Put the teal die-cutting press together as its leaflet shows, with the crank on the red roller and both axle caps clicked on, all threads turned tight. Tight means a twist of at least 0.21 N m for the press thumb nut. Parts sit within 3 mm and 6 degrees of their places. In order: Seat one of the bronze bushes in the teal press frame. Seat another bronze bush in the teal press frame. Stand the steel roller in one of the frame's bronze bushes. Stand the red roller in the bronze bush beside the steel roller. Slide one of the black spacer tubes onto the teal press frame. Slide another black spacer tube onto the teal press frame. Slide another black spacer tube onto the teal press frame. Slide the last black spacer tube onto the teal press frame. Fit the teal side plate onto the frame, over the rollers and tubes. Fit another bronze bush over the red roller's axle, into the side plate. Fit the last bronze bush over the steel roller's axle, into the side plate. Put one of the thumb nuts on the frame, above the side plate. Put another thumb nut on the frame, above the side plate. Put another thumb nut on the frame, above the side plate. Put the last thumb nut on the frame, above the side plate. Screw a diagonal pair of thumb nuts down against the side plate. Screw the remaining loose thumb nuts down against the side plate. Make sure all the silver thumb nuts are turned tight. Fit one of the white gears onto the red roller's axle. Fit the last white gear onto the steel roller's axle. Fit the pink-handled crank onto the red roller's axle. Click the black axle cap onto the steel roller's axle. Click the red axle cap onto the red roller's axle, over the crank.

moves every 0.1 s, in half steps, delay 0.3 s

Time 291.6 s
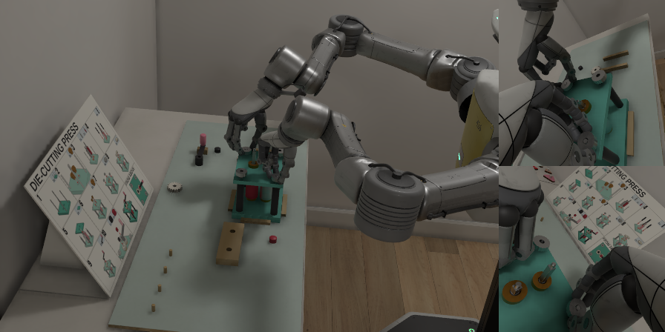C531 R512708617501600500404501474020t516533634i525569635m507569635r489544566e579662703 L530708585500600499536499407020t516466634i526430636m506432635r489456566e571654480

Rt501515495i499492498r500501497 Lt500488496i499511497m500506497r500499497
R504496498500502502500t501515495 L504496502500502500500t500488496i499510497
R504496498500530500500t500507499i500497499m500497499r499500500 L504496500500530500500t500494499i499504499m500503499r500500499e489530509
R504498498500570500500t500500501i500501500m501500500r500500502 L502496500500570500500t500499500i499499500m500500501r500500502e471554533
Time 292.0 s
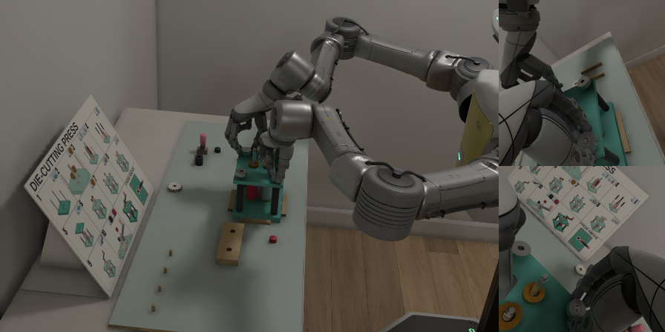C531 R512708617501600500401501487020t516532634i525569635m506568635r489545562e578662701 L530708585500600500523500403020t516467634i526430636m506432635r489455563e571654480

R502498498502550500500t500499500m501500500 L504496500502550500500t500501500m500499500
R502496498502478500500t500499500i499501500m500500499 L504498500500476500500i500499500
R504496502500420500500m500500499 L504498500498418500500t500501500m500499499
R504496504500400500500t500499500i500502500m500502500 L506496501500400502500t500502500i500499500m500499500
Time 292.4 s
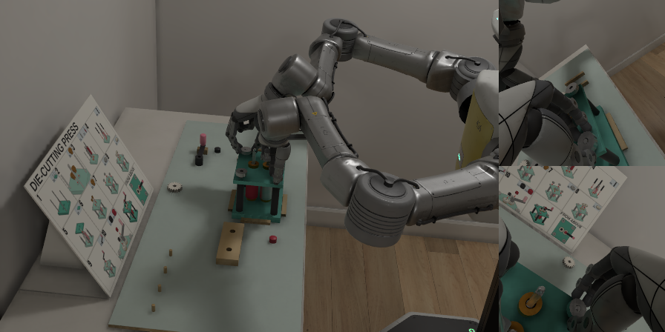C531 R512708616501600500401501517023t515530635i526570636m507570636r489545563e575661694 L530708585500600501493501400023t516468634i525428636m506430636r489455563e568661483

R502498504498398500500t500497500i500503500m500503500 L504496504500398502500t500503500i500497500m500497500
R500500500498396500500m500503500 L502498502500396502500
R498498502498396500500 L502500502502396502500i500499500
R498498504496398500500r500499503 L502498504500396504500t500501500i500501500r500501503
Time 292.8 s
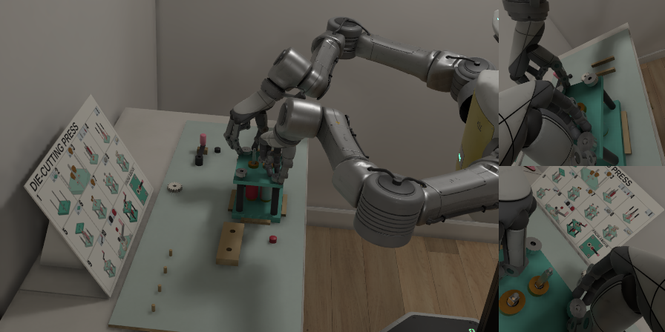C531 R512708617501600501411502454027t515529635i525572636m507572635r489545563e580663704 L531708585501600499555499416027t515470634i526426636m506428636r489455564e571658479

R500496502496400500500m500499500r500499505 L502496504500398504500t500501500r500501505
R502496500498416500500m500499500r500499506 L502496504498416504500i500501499r500501506e463488574
R504498498498440498500 L502498502498440502500e475474559
R504500498498456498500r500499503 L504498502498456502500
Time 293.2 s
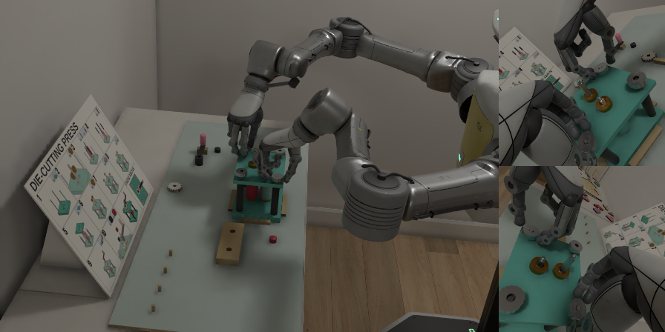C531 R512708617500600501467501406030t515527635i525574636m507574635r489544566e580664703 L531708585501600501597499477029t515471634i526425636m506426635r489456567e564659489

R504500498500462498500t500502500i500499500m500499500 L504500502498462502500m501501500r500500502
R502498498502464500500t501506500i500495500m500496500r500500501 L502500502498462502500t500497500i500504500m501504500r500500501
R500500500502464500500t501506500i500494500m500495500 L502500502500464500500t501496500m500505500e488486541
R502498500500474500500t501506500i500494500m500495500 L502498502500476500500i500504500m500505500e495474529
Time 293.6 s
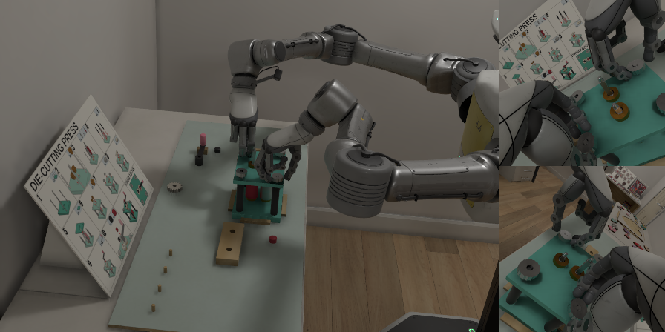C531 R512708617500600500504500400029t515528635i525573636m507573635r489543571e575667696 L531708586500600500599500514030t515472634i526426635m506426635r489456571e560656499

Rt500502499i500498499m500499499 Lt500497500i500504500m500505500e501470512
R502498500502502500500t502516495i499492497m500494497r500500498 Lt500501500i500504500m500500499
Rt503527490i498487495m500489495r500500497 L502498500500504500500t500498500i500501500m500502499
R502498500500504500500t503528490i498486496m499488495r500500497 L502498500t501485496i499506498m499509496r500500498
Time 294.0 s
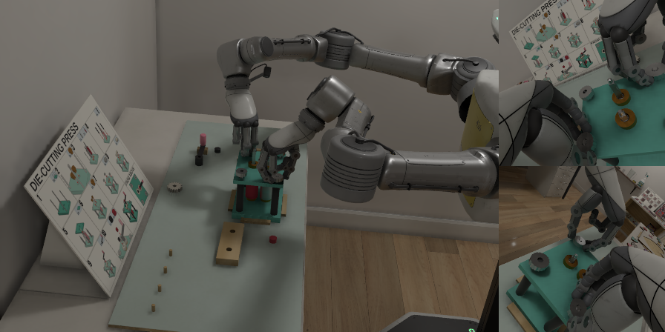C531 R512708617500600500522500402022t515531635i526570636m507570636r489543571e573668692 L531708586500600500595500532023t515469634i526430635m507431636r489456571e559651505

R502498500500504500500t503529489i498485495m499487495r500500497 L502498500500504500500t503475492i498510496m499513495r500500497
R502498500500504500500t503531487i498483494m499486494r500500497 Lt502477492r500500497
Rt503532487i497483494r500500497 L502496500500502500500t502477492i498510497m500512495r500500497
Rt503532486m500486494r500500497 Lt502477492r500500497
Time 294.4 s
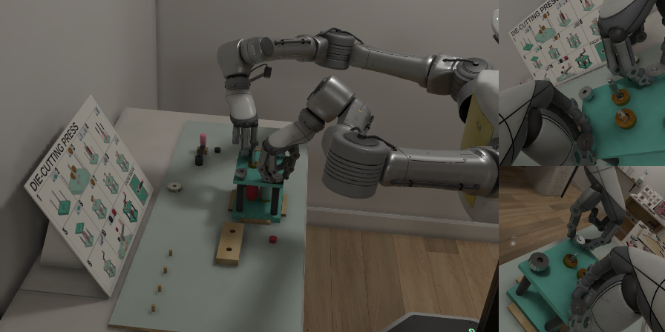C531 R512709617500600500519500402019t516534634i526569635m506569635r489544568e573668692 L531709586500600500596500529020t516467634i526432635m506432635r489456570e559651504

Rt503532487r500501497 Lt502478492r500500497
Rt503532487r500501497 Lt502478492r500500497
R504498500500514500500t503532487i497482494 L502498500500514502500t502478492r500499497
R504498500500532500500t503532486r500501498e510492523 L502498500500532502500t502478492r500499497
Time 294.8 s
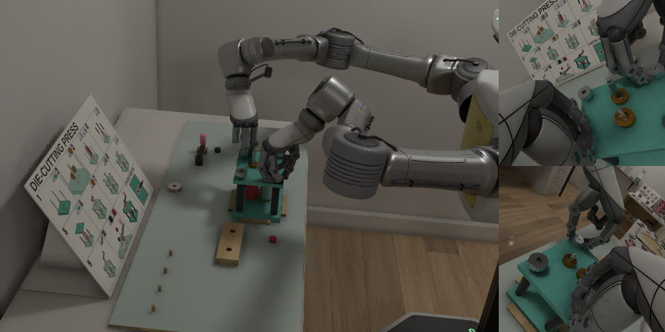C531 R512709617500600500518500402018t516534634i526569635m506568635r489544564e573668692 L531708586500600500596500528019t516467634i526432635m507432635r489456566e559651504

R504496498500544500500t503532486 L504496498500544500500t502476492i498511497r500499497
R504496500500552502500t503532486r499501499 L502496498500552500500t502474491i498512496m499513495r500499498
R504496500498540502500t503533486i497483494r499501499 L502496498500540500500t502472489i498514495m499515494
Rt503532486 Lt503468487i498515494m499516493r500499499
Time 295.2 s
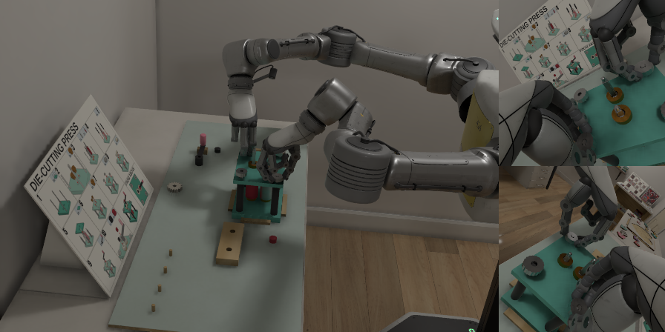C531 R512709617501600501499501400018t516534634i526568635m506568635r489545561e576666697 L531708586500600500600500509019t516467634i526432635m507432635r489455562e561651499

Rt503532487 Lt503468487i498516494
Rt503532487 Lt503468487
R504498498500502500500t503532487 L502496498502502500500t503468487i497515495
R504498498500518500500t503532487 L502498500500518500500t503468487
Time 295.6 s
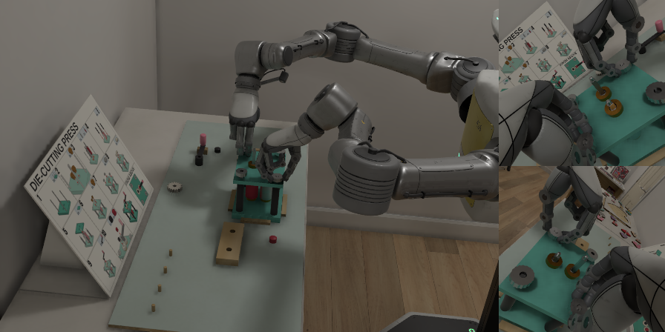C531 R512709617500600500481500402018t516534634i526569635m506568635r488546560e578665701 L531708586500600499600500492018t516467634i526432635m506433635r489454560e563652494

R504498498500538500500t503532486e512486517 L502498498500538500500t503468487
R504496498500536500500t503532486 L502496498500536500500t502468487
Rt503532486 Lt502468487
Rt503532486 Lt502469487i498516494
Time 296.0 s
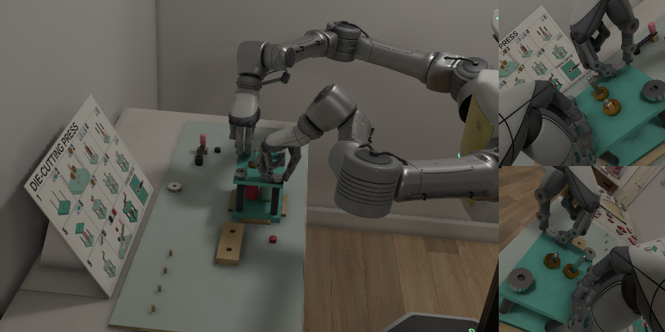C531 R512709617500600500468500405018t516534634i525568635m506568635r488546560e579664703 L531708586500600499598500478018t516467634i525432635m505433635r489454560e565653490

Rt503532486 Lt502468487
R502498500500502500500t503532486 L502496498502502500500t502468487
R502498500500518500500t503532487 L502498498502518500500t502468487
R502498498500540500500t502532487 L502498498500538500500t502468487
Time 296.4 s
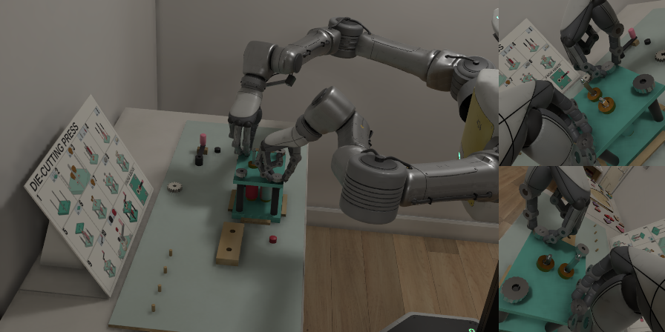C531 R512709617500600500462500408018t516534634i525568635m506568635r488546560e580663704 L531708586500600499596500471018t516467634i526432635m505433635r489454560e565653489

R504496498500538502500t502532487 L502496498500536500500t502468486e514498481
R504496498500518502500t502532486 Lt501469487
Rt502533486i498484494 Lt501469487
Rt502532486 Lt501469487
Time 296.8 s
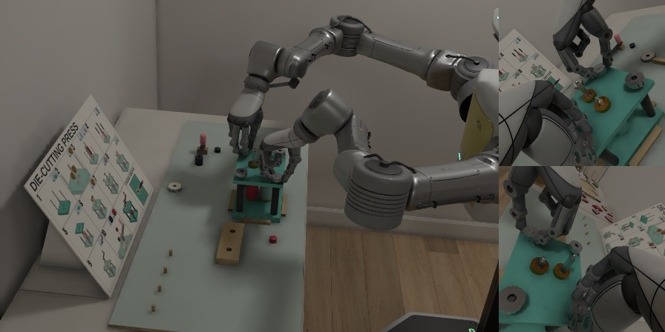C531 R512709617500600500445500417018t516534634i525568635m507569635r488546560e582662706 L531708586500600500589500454018t516467634i526432635m505433635r489454560e568653485

R502496500500502500500t502532486 L502496498500502502500t501469487
R502498500500518500500t502532486e500490498 L502498498500518500500t501469487
R502498500500540500500t502532486 L502498498500538500500t501469487
R502496498500536500500t502532486 L502496498500536500500t501469487
R502496498500518500500t502532486 L502496498500518500500t501469487
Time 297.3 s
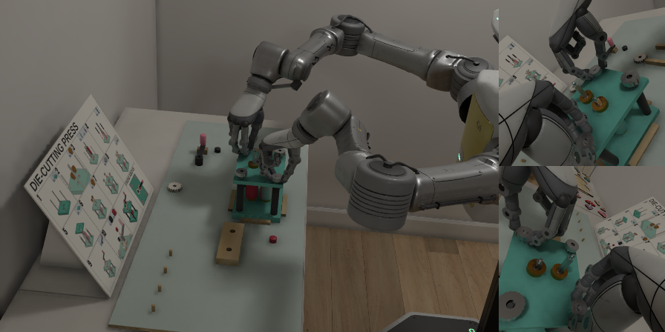C531 R512709617500600500442500419018t516534634i527567635m507569635r488546560e582661706 L531708586499600500587501451018t516467634i526432635m505433635r489454560e569653483

Rt502532486 Lt500469487
Rt502533486 Lt500469487
Rt502532486 L502498500500502500500t500469487
R502498500500518500500t502532486 L502498500500518500500t500469487
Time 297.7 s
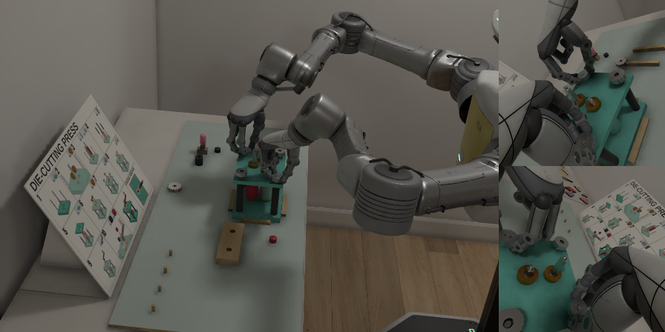C531 R512709617501600500428500431018t516534634i527567635m507569635r488546560e582660706 L531708585500600500576500435018t516466634i526432635m505433635r489454560e570653481

R502498500500540500500t502532486 L502498498500540500500t500469487m501515493
R502496498500538502500t503532486 L502496498502538500500t500469487
R502496498500520502500t503532486 Lt500470487i497517494
Rt503533486 Lt500469487
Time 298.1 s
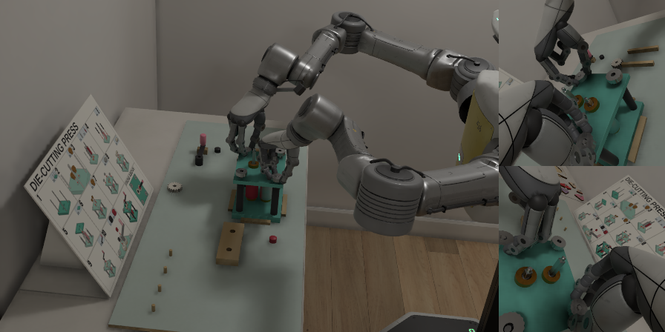C531 R512709617501600500419500441018t516534634i527567635m507569635r488546560e582660706 L531709585500600500567500426018t516466634i526431635m506433635r489454560e571653480

Rt503533486 Lt500469487
Rt503533486 L502496500500502500500t500469487
R502498500502518500500t503533486 L502498500498518500500t499469487e498492504
R502498500502540500500t503533486 L502498500498540500500t499469487
R500498502500538500500t503533487m499484493 L502498498500538500500t499469487
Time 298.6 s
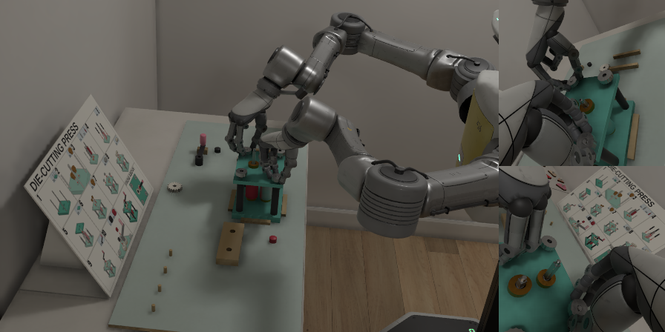C531 R512709617500600500415500448018t516533634i527566635m507569635r488546560e582660706 L531708585500600501561501421018t516466634i526431635m507432635r489454560e572653479

Rt503532487i496487495m499483492 Lt499470487
Rt503532487 Lt499470487
Rt503532486i497488495 Lt499470487
Rt502529489i498489496m500484493 L502498500500504500500t499470487
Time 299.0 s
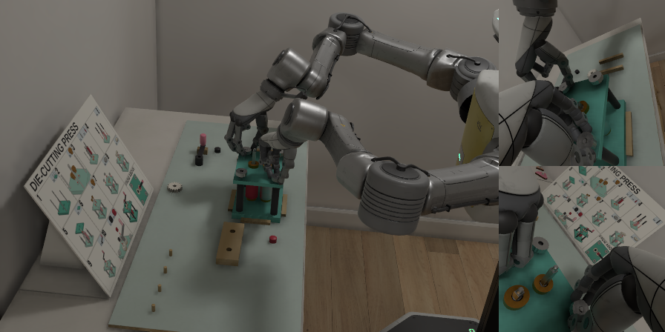C531 R512709616500600499406500466017t516534634i527564634m507570635r488546560e580660704 L531708585500600501544501410019t516466634i526431635m507432635r489454560e572651479

R501496506t501514496i499495498m500493497 L502498500498520500500t499470487
Rt500499500i499500500m499500500 L502498500498540500500t499470487
Ri499501500m499500500 L504498502500538498500t499470488i497519493
Rm500501500 Lt499471488i497520493m499514494
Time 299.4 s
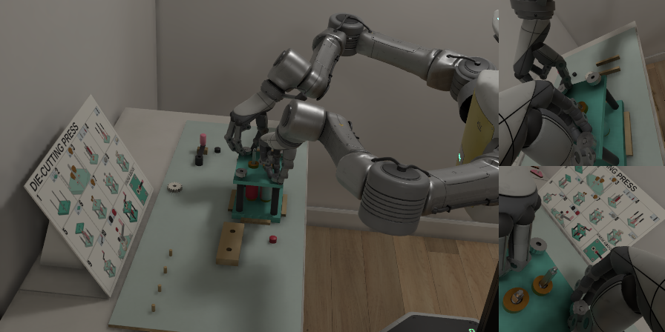C531 R513709616500600500406500466018t516534634i526565634m507571635r488546560e580660704 L530708585499600500539501408019t516466633i526430635m507432635r489454560e572651479

Rt500501500i500501500m500501500 Lt498471488m499513495
Rt500500499i500501500m500502500 Lt498471488
Rt500497499i500503499m500504500 Lt498471488
Rm500502500 Lt498473489m500512494
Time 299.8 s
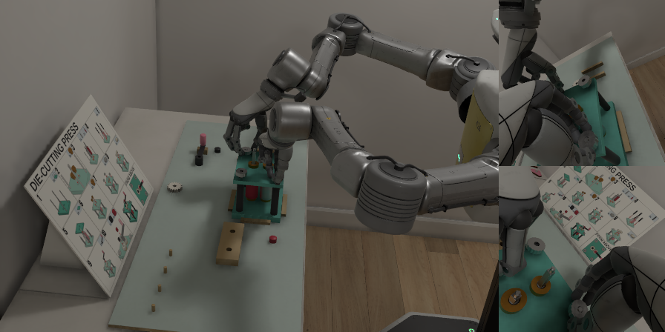C531 R512708616500600500406500467023t515531634i526568635m507572635r488546560e580660704 L530708585500600501524501403017t516465633i526430636m506435635r489454560e571651480

Ri500502499 Lt499486496i499510498m500506498
Ri500501500m500499500r500499501 Lt500499500i500499500m500499500
Rt500499501i500502501r500498505 L508498501t500501500
Rr501497507
Rt500500501r501499508 L506498501i500500499m500500499
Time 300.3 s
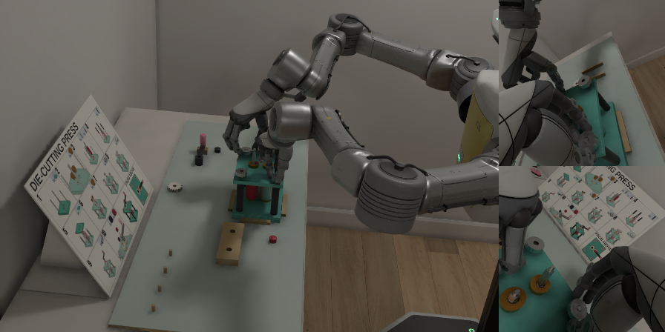C531 R512708617500600500406500467028t515528633i526571634m507574635r488546560e580660704 L530708585500600501524501403019t516467634i526429636m506434636r489454560e571651480

Rr500500506 Lt500501500i500499500m500499500
Ri500501500r500500504 Lt499504500i500496500m500495500r500500501
Lt499505500i500496500m501493500r500502505
Li500498500m501493499r500503507
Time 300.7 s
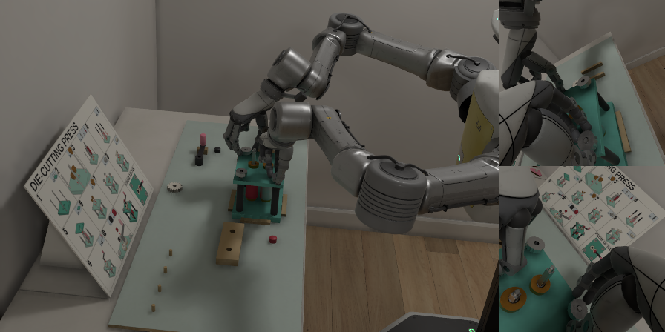C531 R512708616500600500406500467030t515527634i526573635m507574635r489544569e580660704 L530708585500600500524500403023t516468634i526427635m506432635r489454560e571651480

Li500501500m501497500r500502507
Li500503500m501500500r500501506
R502498500500496500500 L502498500500496500500m500502500r500500504
R502494500500494500500 L502494500500494502500t500500501e500494502
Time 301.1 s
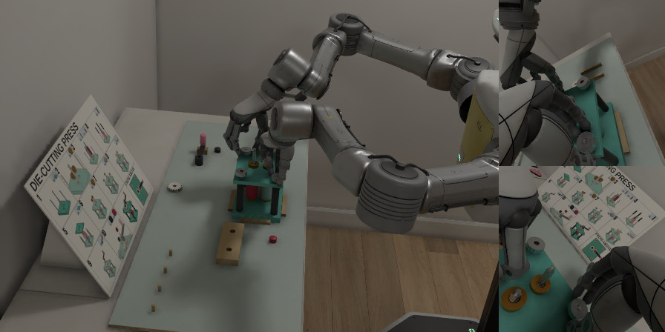C531 R512708616500600500406500467030t515528634i526574635m507574635r489543571e580660704 L531708585500600500523500403033t515473634i526424636m507424635r489457567e571651480

R502490502500494500500 L504490502500494502500e500490504
R504476502500496500500 L500480502500494500500
R506456501500496500500 L492464501500490500500
R516456498500488500500 L480460502500484500500
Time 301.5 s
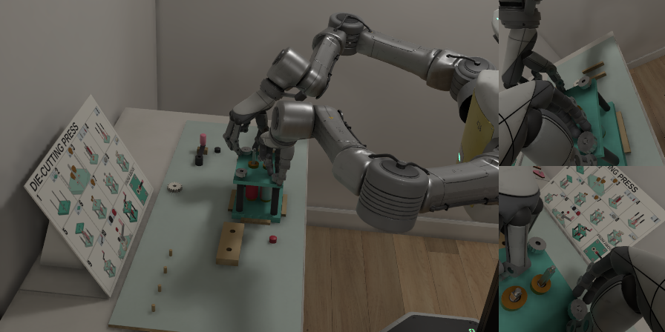C531 R512708616500600500407500464030t515528634i526574635m507574635r489543571e581660704 L531707585500600500526501404031t515473634i526426636m507426635r489457571e572650480

R532476497500476500500 L470472503500474500500
R542490498500468500500 L464484505500470500500
R544494498500466500500 L460492506500468500500
R546494498500466500500e516492519 L460496506498468502500
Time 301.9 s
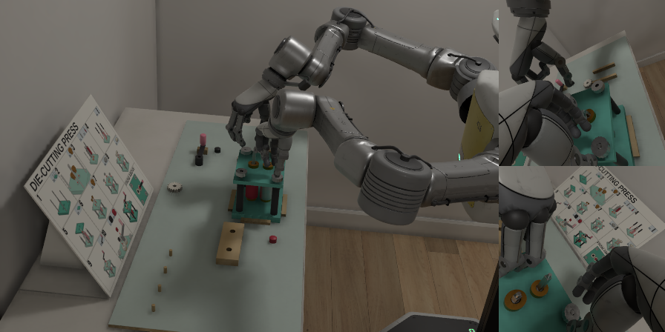C531 R516701616500600500411500455030t515528634i526574635m507574635r489543571e582656706 L526701585500600501538500408030t515473635i526426636m507426635r489457571e572647481

R546496498500466498500 L460496504498466502500
R546496498500466498500 L462498504500466502500
R546498496500464500500 L462500504500468502500
R538502496500470500500 L468502503500472502500
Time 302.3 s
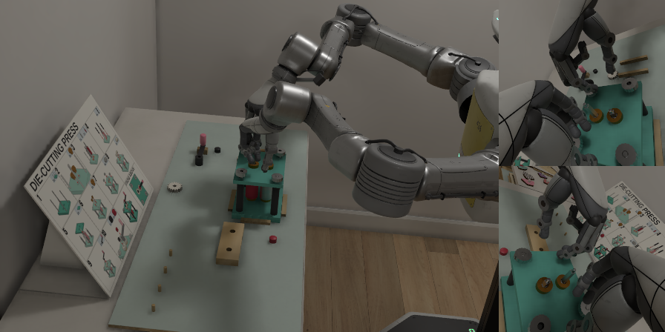C531 R525700616500600501425500434030t515528634i526574635m507574635r489543571e586654711 L517700586500600500559500419030t515473635i526426636m507426635r489457571e569646485

R530508497498478498500 L476506502500480502500e490502517
R518508498500488498500 L486508501500488502500
hold
hold
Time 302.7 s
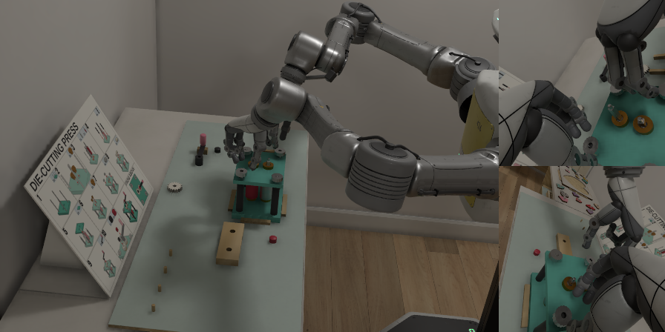C531 R533701615500600500441500419030t515528634i526574635m507574635r489543571e589655714 L510701587500600500574500433030t515473635i526426636m507426635r489457571e567646489

hold
hold
hold
hold
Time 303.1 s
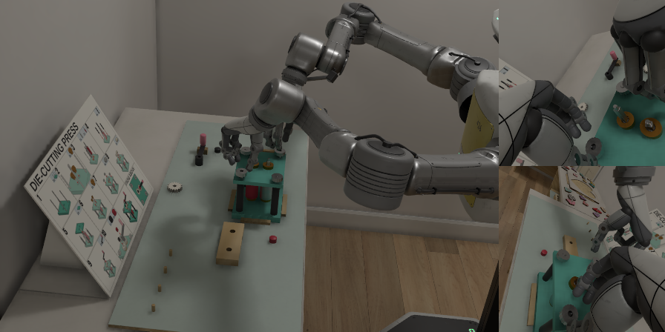C531 R533701615500600501443501418030t515528634i526574635m507574635r489543571e589655714 L509701587500600500575501434030t515473635i526426636m507426635r489457571e567646489

R504500502 L502500500
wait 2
R502500500500496500500 L502500502500496500500
R500510500498482500500 L502508502500484498500
R500522500498470500500 L502518502498470498500
R500524500500464500500 L502522502498464500500
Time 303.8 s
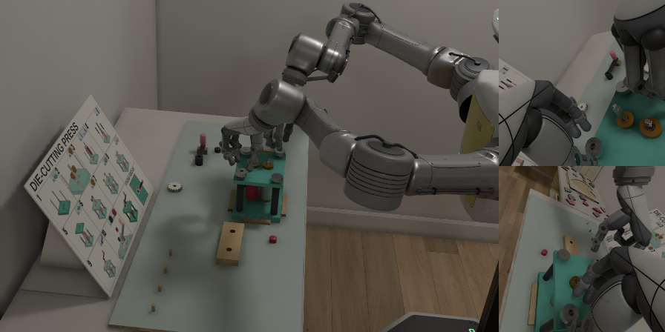C531 R534701615500600501443501418030t515528634i526574635m507574635r489543571e589655714 L509702587500600500576501435030t515473635i526426636m507426635r489457571e567647489

R500520500500462500500 L502520502500462502500
R502512500500462500500 L502512500500462500500
R502508500500458500500t500502500i499499500m500498500 L504508500500456500500t500497500i500502500m500501500
R500504500500434500500t501505500i499496500m500495500 L504504502498432500500t501494500i500505500m500505500e479494550
